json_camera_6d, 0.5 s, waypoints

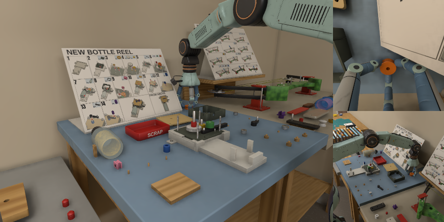R 101 -26 957, 1 96 27, -13 -27 95, 33, tips 0 -25 147, 21 12 147, -21 12 147. Base. Camera 243, -1 -97 -26
{"arm": {"position": [0.101, -0.026, 0.957], "rotation": [-0.992, 0.042, -0.119, -0.125, -0.271, 0.954], "gripper": 0.033, "thumb": [0.000, -0.025, 0.147], "index": [0.021, 0.012, 0.147], "middle": [-0.021, 0.012, 0.147]}, "base": [0.000, 0.000, 0.000]}

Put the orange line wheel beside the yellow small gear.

{"arm": {"position": [0.100, -0.067, 0.943], "rotation": [-0.992, 0.042, -0.119, -0.125, -0.271, 0.954], "gripper": 0.018, "thumb": [0.000, -0.021, 0.146], "index": [0.016, 0.009, 0.145], "middle": [-0.016, 0.010, 0.145]}, "base": [0.000, 0.000, 0.000]}
